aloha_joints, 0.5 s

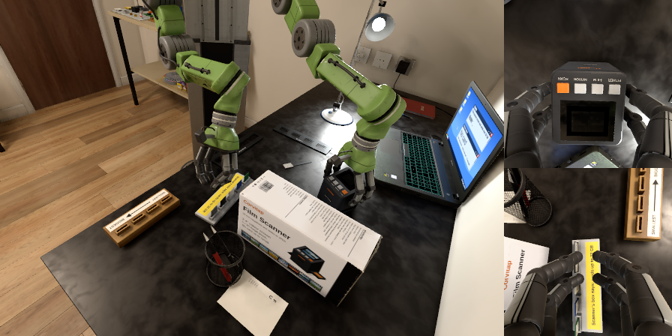R joints -27 19 -4 85 127 101 -54, 577 -42 829, 40 -19 -89, -63 -76 -12, 13, tips 18 -14 146, 18 14 147, -18 14 146, -18 -14 146. L joints 14 29 21 35 33 -104 35, 604 324 808, 0 0 -100, -96 -28 0, 94, tips 18 56 146, 18 -55 147, -18 -54 147, -18 54 147. Torso joints 759. Base. Camera 1058 -51 1303, -73 17 -66, 15 99 8
[0.237, 0.515, 0.366, 0.619, 0.567, -1.813, 0.617, 0.75, 0.018, 0.056, 0.146, 0.018, -0.055, 0.147, -0.018, -0.054, 0.147, -0.018, 0.054, 0.147, -0.478, 0.337, -0.068, 1.489, 2.225, 1.770, -0.935, 0.10, 0.018, -0.014, 0.146, 0.018, 0.014, 0.147, -0.018, 0.014, 0.146, -0.018, -0.014, 0.146, 0.759, 0.000, 0.000, 0.000]

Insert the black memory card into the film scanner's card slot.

[0.236, 0.540, 0.320, 0.596, 0.540, -1.751, 0.590, 0.76, 0.018, 0.056, 0.146, 0.018, -0.056, 0.147, -0.018, -0.056, 0.147, -0.018, 0.057, 0.146, -0.478, 0.455, -0.105, 1.317, 2.276, 1.646, -0.848, 0.10, 0.018, -0.015, 0.147, 0.018, 0.014, 0.147, -0.018, 0.014, 0.147, -0.018, -0.014, 0.147, 0.759, 0.000, 0.000, 0.000]
